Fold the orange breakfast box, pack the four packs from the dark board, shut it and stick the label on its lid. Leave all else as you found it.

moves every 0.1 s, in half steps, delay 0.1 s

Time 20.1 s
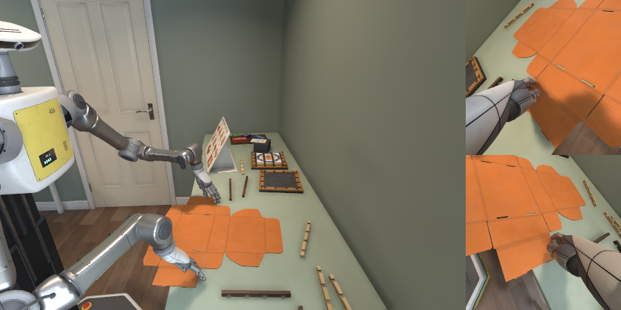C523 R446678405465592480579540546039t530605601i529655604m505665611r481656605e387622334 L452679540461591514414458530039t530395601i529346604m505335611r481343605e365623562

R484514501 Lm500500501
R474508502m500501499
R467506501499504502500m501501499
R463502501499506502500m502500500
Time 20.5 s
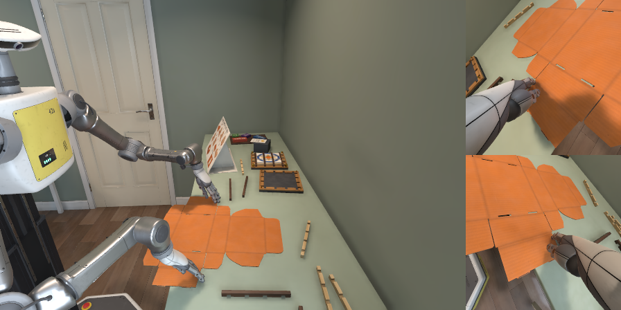C523 R442680405466592481580539545041t530605601i529655604m503668607r481656605e384623334 L452678540461591514414458530039t530395601i529346604m505335611r481343605e365623562

R462502502499506502500m502499501 Lm500502501
R467502501499504502500 Lm499502501
R477500501m502497502 Lm499499499
Rm502498501 Lm499500500
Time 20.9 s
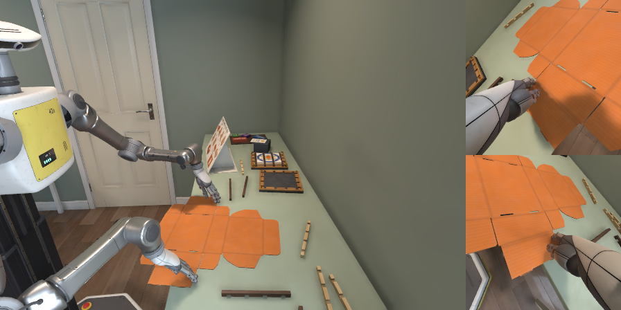C523 R437680406466592482582538543040t530605601i529655604m504668608r481656605e379625333 L452678540461591514414458530039t530395601i529346604m505335611r481343605e365623562

Rm501498501 Lm500499500
Rm501499500
R501500498m501499499 L500494500
R512494496m501500498 L503470500m500502501
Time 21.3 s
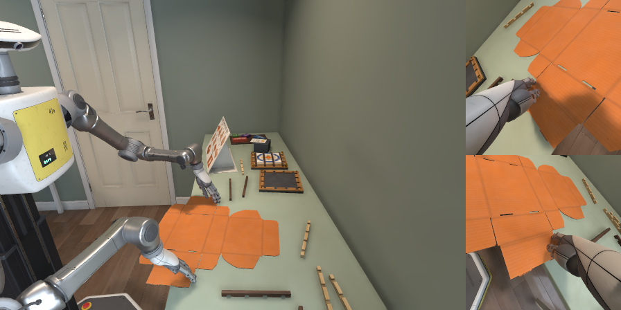C523 R437680406466592482582538543040t530605601i529655604m505667609r481656605e379625333 L452678540461591514414458530039t530395601i529346604m505334610r481343605e365623562

R528486495500498503500m501501497 L502450497m500500499
R545480488503490500500m500503494 L488448489498506499500
R557476479503480495500m499504495 L466464476495514497500m500499499
R565476467507468490500m499502497 L432486457491524491500
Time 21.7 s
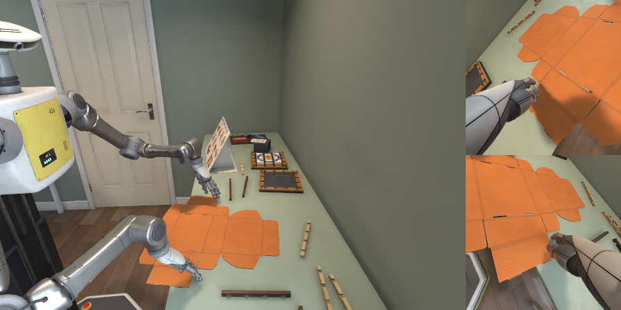C523 R445677403468593481579537549039t530605601i529655604m506666610r481656605e385621332 L450670538463592515415460535039t530395601i529346604m505334610r481343605e364621565

R571478459511460488500m499502497 L405504440488534486500
R573478456512458486500m499502497 L386516429487540484500
R577482457513458485500m500502497 L376520422486544482500
R579494465515458486500m500502497 L372522421484546484500
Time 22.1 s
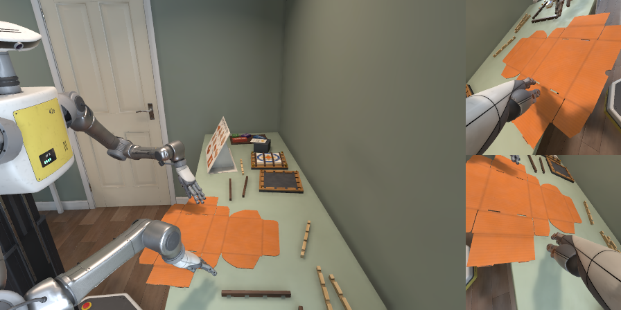C523 R459673396480596481566528570039t530605601i529655604m505665612r481656605e390614327 L432671527476596515422471556039t530395601i529346604m505335610r481343605e349623567

R582506475515460489500 L373522423483546483500
R584518486517464490500m500504495 L383524427484544484500e396494498
R584526496519466491500 L397528437486538488500e414494493
R582532499519466491500 L428540456490526493500
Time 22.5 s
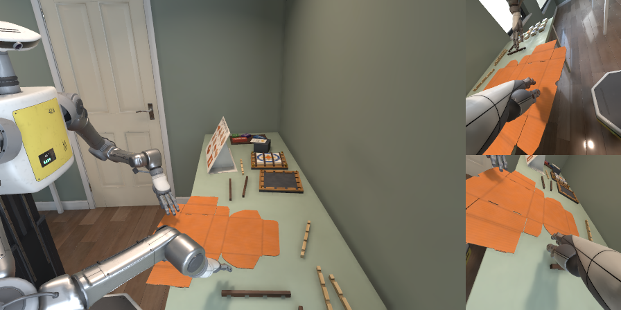C523 R479676392493599489543513589039t530605601i529655604m505665611r481656605e401606328 L406677510493599510443488582039t530395601i529346604m505335610r481343605e321623568

R579532499516468492500 L460552477493514495500
R567528499513472492500m500503497 L483560490
R552520500510478493500 L494558498
R527510500506488495500 L497550500
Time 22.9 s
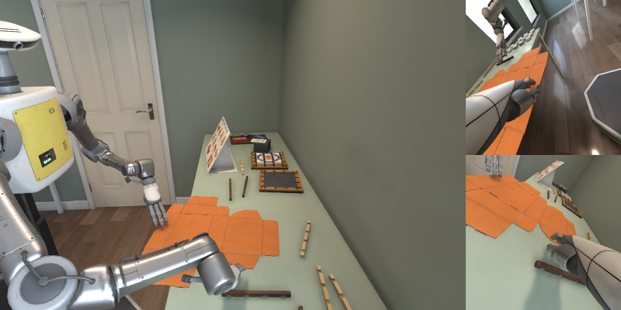C523 R492682392498600498526502596040t530605601i529655604m505667609r481656605e410605338 L402686507496600507449492585039t530395601i529346604m505335610r481343605e316623566

R508506503505496496500m500498502 L498536499
R499516519511500495500 L498520499
R501532537519500494500 L498506499
R505540552523500495500
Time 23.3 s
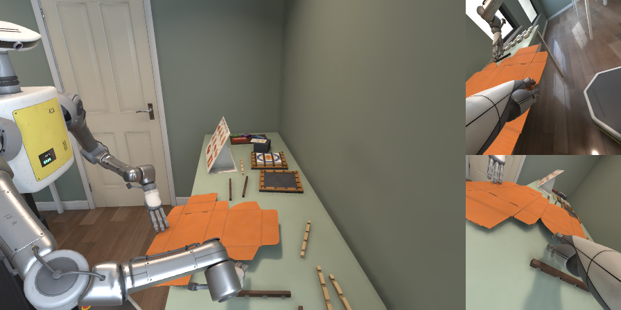C523 R495686396502600507523493597039t530605601i529655604m505666610r481656605e413608345 L402693507496600507448492585039t530395601i529346604m504334609r481343605e316625564

R507538559523500495500
R504528560518500496500
R503518554512500496500 L497496500
R501506533507500497500 L497488500m500501501
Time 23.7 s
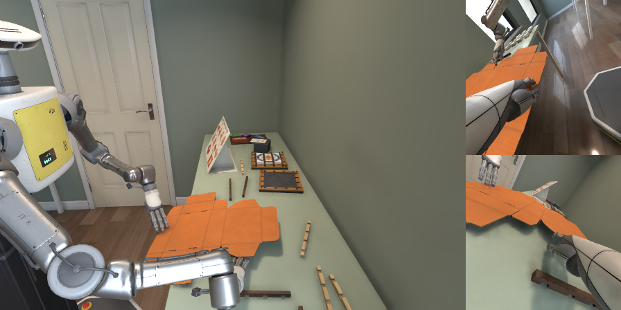C523 R497693409504598521522479595039t530605601i529655604m505665610r481656605e415612356 L402693507496600507448492585039t530395601i529346604m505334610r481343605e316625564

L498480499497502498500m500501501
L504478498487502494500
L514482498479500488500
L538486498478498487500m500499500
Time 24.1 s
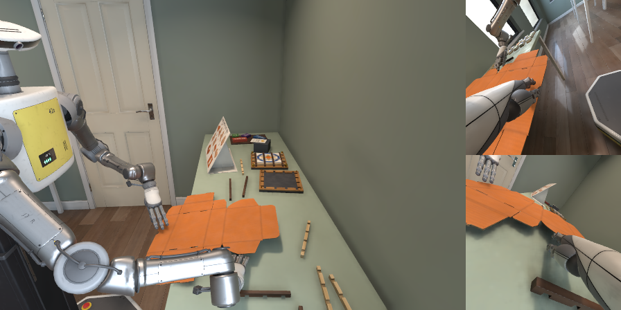C523 R497693410505598521522478595039t530605601i529655604m505665610r481656605e415613358 L403689506500600499449501586039t530395601i529346604m505335611r481343605e315622567

L566488497481498489500e543506506
L598488496485500490500e579516499
L617488497489500492500m500499498e599518494
L617490497492500494500
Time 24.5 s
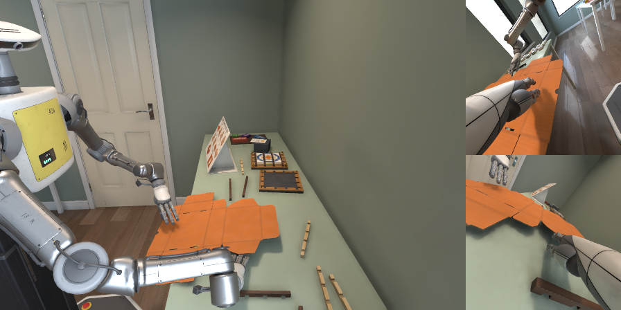C523 R497693410505598521522478595039t530605601i529655604m505665610r481656605e415613357 L418687505507599489449513585039t530395601i529346604m505334610r481343605e323624567

Rm500501499 L601496496493500495500
L574512496m500498498
L547528499
L524538500
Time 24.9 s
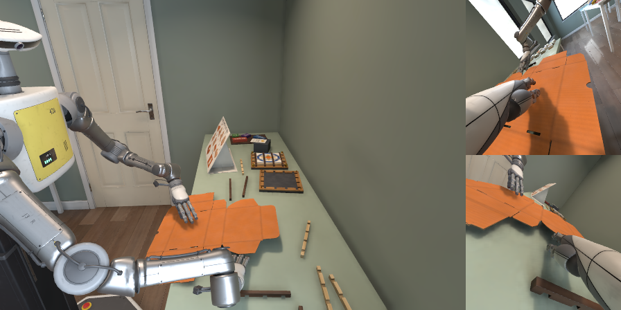C523 R497693410505598521522478595040t530605601i529655604m505666610r481656605e415613357 L437689505508599485449517585039t530395601i529346604m505335611r481343605e341626565

L513538499m500498497
L506534499
Rm500500499 L501530498m499501501
L498522499
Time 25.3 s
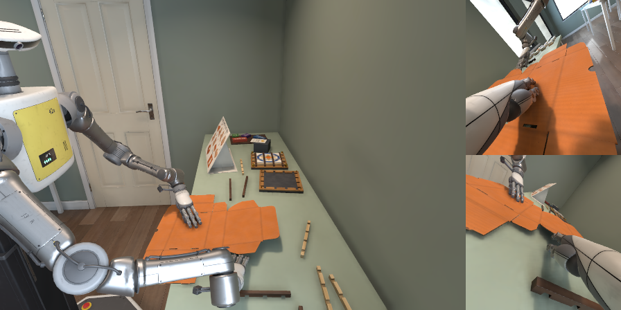C523 R497693410505598521522478595039t530605601i529655604m504665611r481656605e415613357 L441696504510598484450519584035t532391595i529346604m506333609r481343605e346628562

Lt499504506m499501500
Lm498502502
Lt498509511m498501500
R499498504m500503498 Lt497510512m498502502
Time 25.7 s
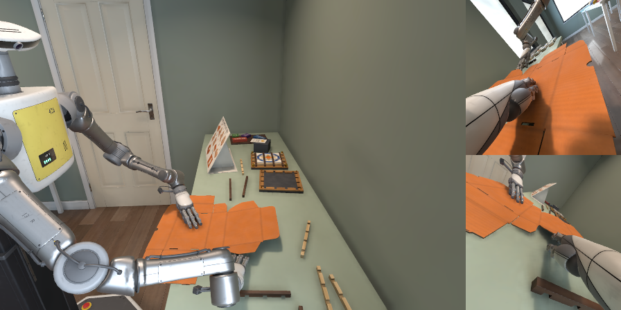C523 R497693410505598521522478595039t530605601i529655604m504664611r481656605e415613358 L441696504511598482450521584034t532389593i529345604m505333609r481343605e346628562

R503496527503498500500 Lt497511513m498501500
R506496551m501502498 Lt497509511m498502501
R509496567504498498500i500500501 L494512501t497510512m498500498
R510494573504496498500i500501499 Lm499500498
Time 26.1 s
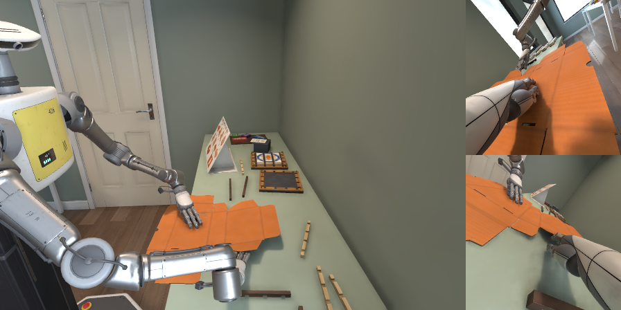C523 R498693416504597522522477595038t530605601i528653606m504666611r481656605e417613361 L441696504511598482450521584035t532391595i529346604m504334610r481343605e346628562

R507490576504494498500i501503497 Lt497511513m501498496
R501482572504492498500i501503497m500503496 Lt497512514m502499496
R489464561506488499500i502504496e511490515 Lt497512515m504497494r500501500
R476444547508482499500i502502497 Lm504498494
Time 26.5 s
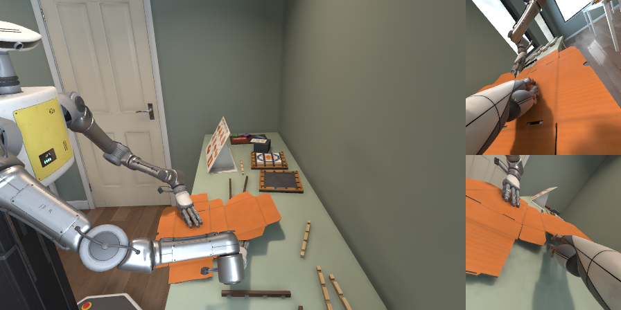C523 R499692430504597525517475595038t530605601i527652608m505665612r481656605e420612372 L441696504511598482449521583037t532391595i529345604m502331605r480341603e346628562

R465428536504476498500i503503496 Lt497512515
R450426533498472499500i503505494 L491516499508502506500t496513515i501500501m501501500r501504506
R435432533490470500500m500500499 Lt496514516m500503506r501506507
R425448530483470500500i506507492m500501498 Lt496517518i501501502m499503507r501507509
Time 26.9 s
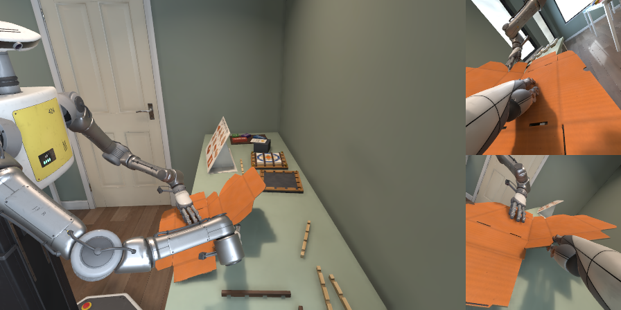C523 R491677437500597525500475597037t530604601i521650610m505664612r481656605e419610363 L441695504513597481450523583038t531392596i529345604m505330603r480339599e344628563

R422480528478476499500i510507492m500500499 Li500501501m499503506r501506507
R420510527478482499500i512507492m500500499 Lt495518518m499502503r502507508
R424526524477488498500i509507491m500500499 L498520499m500504505r501506507
R426530521475492497500i508506491m500505494 Lt495519518i500499499m499504506
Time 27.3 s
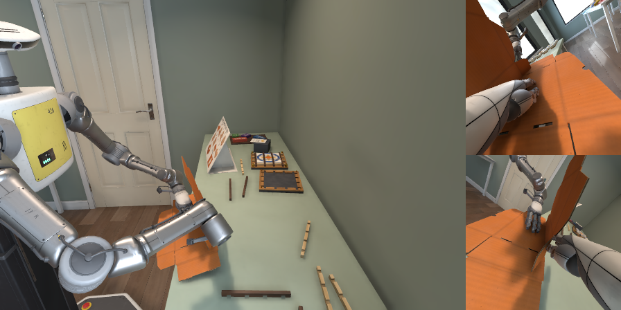C523 R478676441499599513491487599040t530603603i529657603m505660617r481656605e417610358 L440695504513597480450524584037t531392597i529346605m505332606r482342603e344628563

R431526515472496498500m500506493 Lt495520520m499504506r499506507
R440516509471498496500t501503496 Lt495520520
R452508505471498496500t501503496i506500499e504494501 Lm500506506
R462506502475498497500t500501499i508499501m500500499 Lt494523522m500507507r499500501
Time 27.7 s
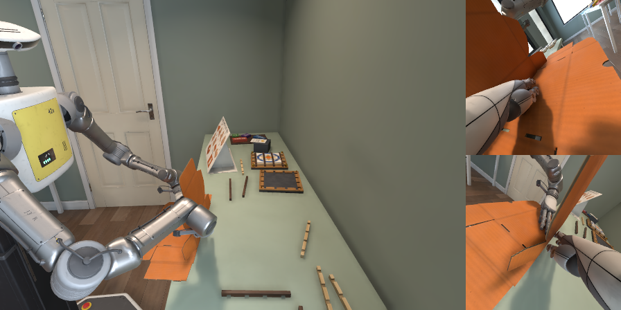C523 R466679442500600493492507599042t531605600i524662594m505663614r481656605e415612356 L441695504511597481451523584035t531392596i529345604m505335612r482348610e346627563

R473506503482496497500t500500501i509497504 Lt494524522m500505504r499500500
R482510502i511495507m500500499 Lt494524523m500501501r499499499
Ri512494509m500505494 Lt494524522m499500500r500497497
Rt500500499i513493510 Lm499500499r500497496
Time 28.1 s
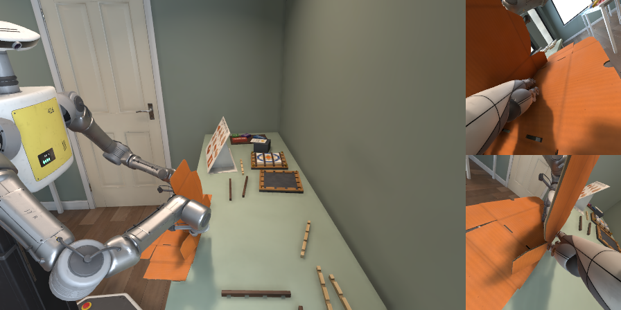C523 R465679442500599489494511599040t531606600i524663593m505660617r481656605e415612356 L441695504511597480451523584035t531392597i529345604m505336612r481346609e346627563

R489510502496492499500t500499501i514491511 Lt493526524m499500500r500498497
R499506509503494500500i515491511 Lt493527525m499500500r500498497
R513504509514494500500i514490512 Lr500497496
R536500501527496500500i514490511 Lt493528525m500500499
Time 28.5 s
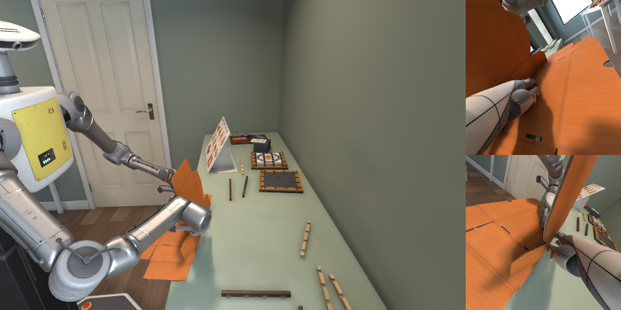C523 R466679444499600496495504600040t530604601i527657601m505663614r481656605e415613356 L441695504511597480451522584036t531393597i529345604m504335611r481346609e346627563

R558500487533502499500i514491508 Lr500499498
R577508478530508499500i509492507 Lr499498497
R586518475526514498500i503495505 L498514503t493528525m500499500
R592532477520516499500i500500501m500503496 L494502501509494504500t493528524
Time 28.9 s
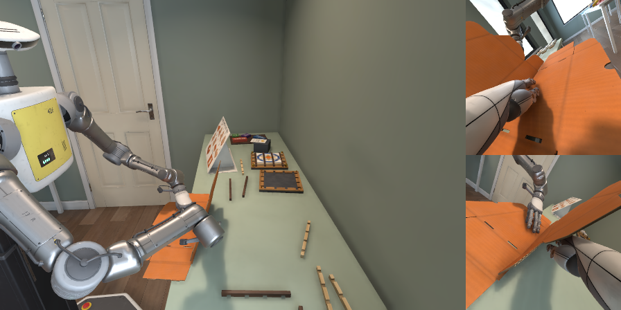C523 R478680442499599516499484599034t530604601i540647611m505663614r481656605e415613357 L441695504511598481451522584037t531393598i529345604m504335610r481347610e346627563

R587540481516516499500i496504497 L492490497509492504500t493528524
R572536485511514498500i491507494 L498492489
R551526490507510497500i492506494 L506498482t495523518
R527514492i494504496 L519504479t495522516
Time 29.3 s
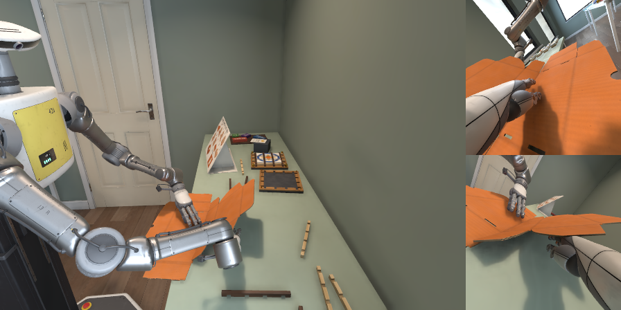C523 R496687438502596527510473596037t530604601i532653606m505662615r481656605e421611372 L441692502511598483448520583048t528404610i529345604m504334610r481347610e345628562

R510506497 L530510482
L535514488t496516511
L535514493t497514510
L528514498t497512509
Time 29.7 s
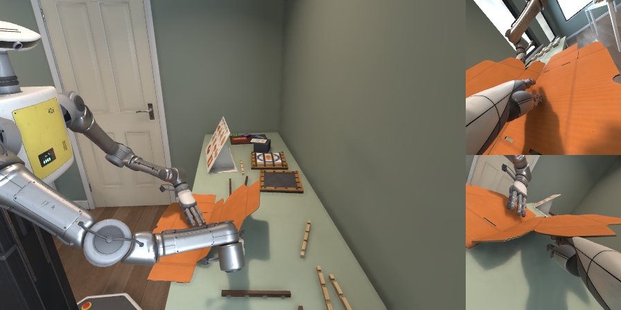C523 R497688438503596527511473596038t530604601i529655604m505662615r481656605e422610374 L447691499510598483448520583049t528405611i529345604m504334610r481347610e350629560

L517510504t498507507
L489506519t499505505
L467504536t499505505e470496515
L454504548
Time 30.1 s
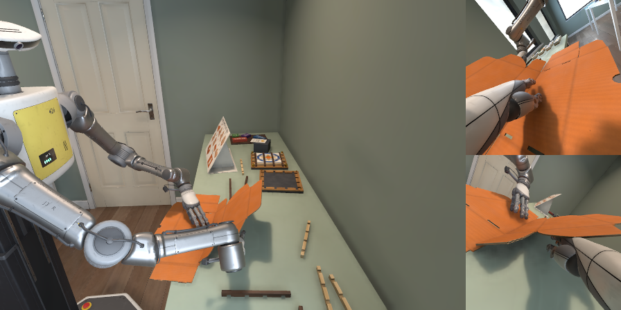C523 R497688438503596527511473596038t530604601i529655604m505662615r481656605e422611374 L449692501510598484448519583048t528403609i529345604m504334610r481347610e353629559

R496496499 L452506547t499504504
L464516533t499502503
L479528519t500501502
L489536509t499503503
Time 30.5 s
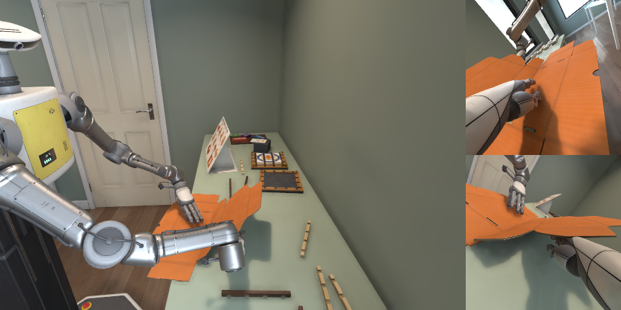C523 R497688438503596527511473596038t530604601i529655604m505662615r481656605e421611373 L441694509510598484447519583041t530396602i529345604m504334610r481347610e345626564

L493538503
L494532498t498508509
Lt497511514m501500500r500498497
Lt497511514m500501501r500498497
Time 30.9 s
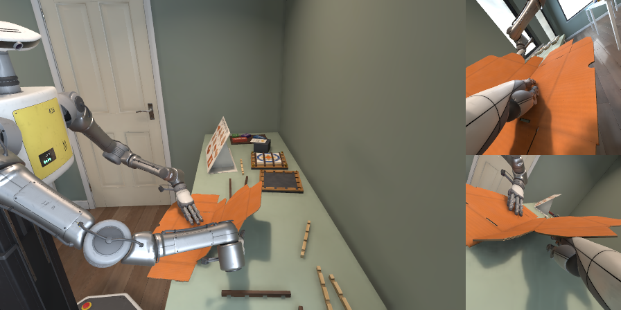C523 R497688438503596527511473596038t530604601i529655604m505662615r481656605e422611374 L441697510512598482447522582036t532391593i529345604m504333609r481345607e345627564

L493518495508500506500t497510513m500502502
Lm500501501r499499497
Lt497509512m500503503r499499497
Lt497510513r499499497
Lr499499496
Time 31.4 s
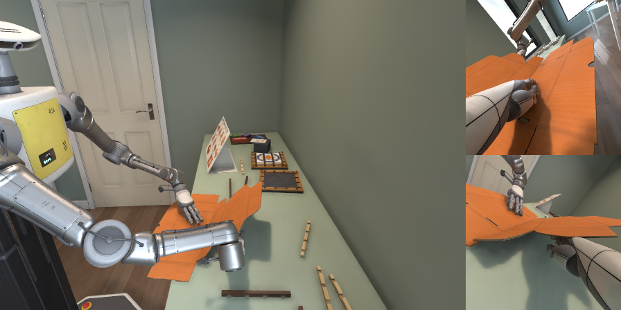C523 R497688438503596527511473596038t530604601i529655604m505662615r481656605e422611374 L441697510512597481447522582035t532390593i529345604m505333608r481344606e344627564

Lt498508512m500503504
R500500497 Lt497509512i500500499
L495514497m500504505r500500499
Li500501501m500505506r501502503
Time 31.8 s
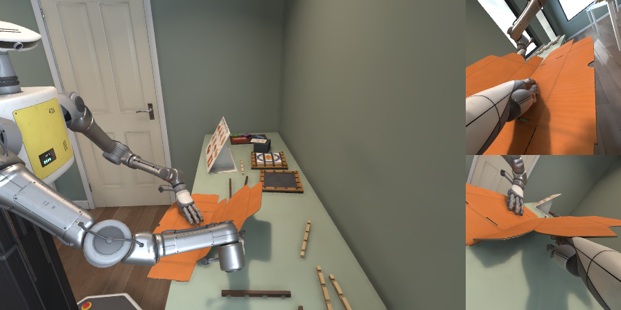C523 R497688438503596527511473596038t530604601i529655604m505662615r481656605e422611374 L441697510512598481447522582035t532389592i529344603m505332607r480343602e345627564

Lt497510513m500506506
Lm500506507r500502504
R488484499 Lt498508511r500501502
R473464500500498500500 Lt498508512m501506507
R453446504498492499500 Lt498508511i499501501
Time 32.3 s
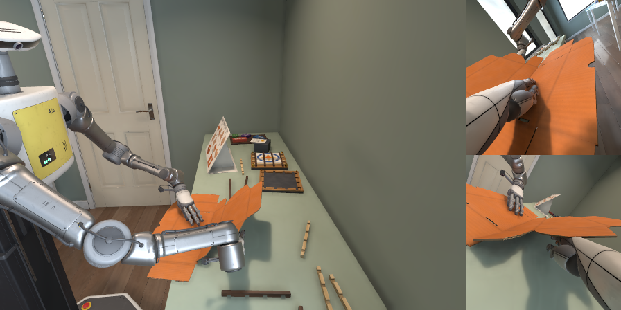C523 R496687438503596527511473596038t530604601i529655604m505662615r481656605e420612369 L441697509512597481447522582035t532390592i529345604m504333608r481344605e344627564

R443438511496486499500e484494432 Lt498507510m501507507r500501502
R434442517489480502500 Lt498509511m501507507
R431450522482476502500 Lm501507508r500500501
R428468525482480502500 Lt498507510
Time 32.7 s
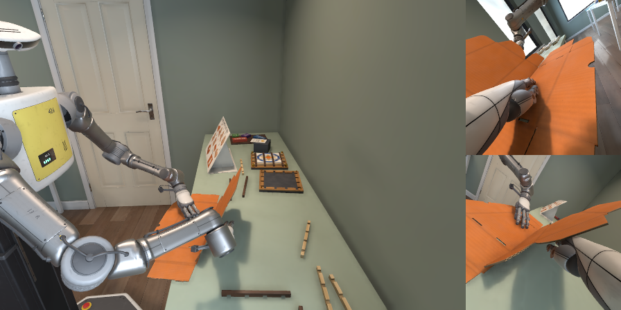C523 R484675440500598521500479598038t530604601i529655605m505662615r481656605e417610357 L441697509512597481447522582034t532390592i529345604m505333608r481344606e344627563

R428486522483488500500 Lt498508511m501507508r500499499
R430502519483494500500 Lt498507510i500500501m501508508r500502502
R434506514481496499500 Lt498506509m501508509
R440510512481498499500 Lt498507510m501508509
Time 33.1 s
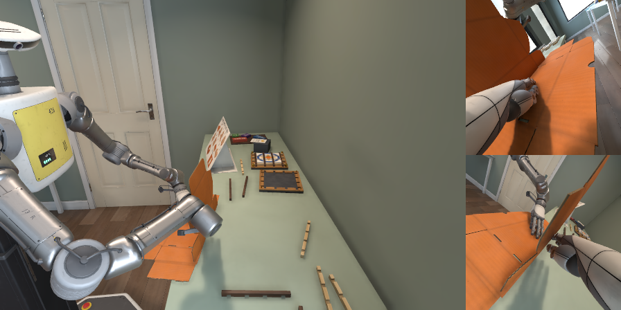C523 R471672444499600509493491599038t530604601i527655604m505662615r481656605e416610354 L441697509512597481447523582035t532390592i529345604m505333609r481343605e344627563

R445514508480500498500i503499501 Lt498506509i500503503r500500499
R455516505478500499500i504499501 Li500504504m501509509
R463516503481500499500 Lt498507509i500502502r501500500
R476514503486500500500i503499502 Li500499499m501509509r500500501
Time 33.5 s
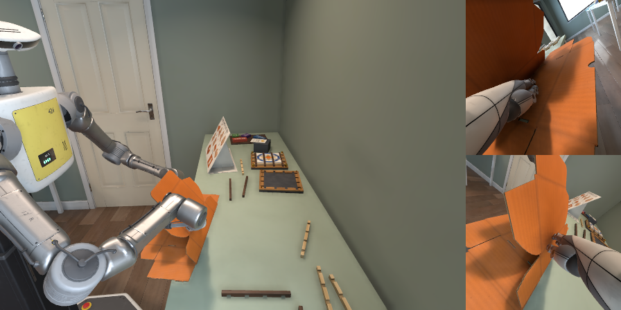C523 R460675445500600494493506600038t530604601i528656603m505662615r481656605e414612353 L441697509512597481447523582034t532390593i529346605m505334609r481344605e344627563

R486508500 Lt498507510i500500499
Ri504498503 Li500499499m501509510
Ri505498502 Lt498507510i500500499
Ri506497503 Li500501500m501510510r500501501
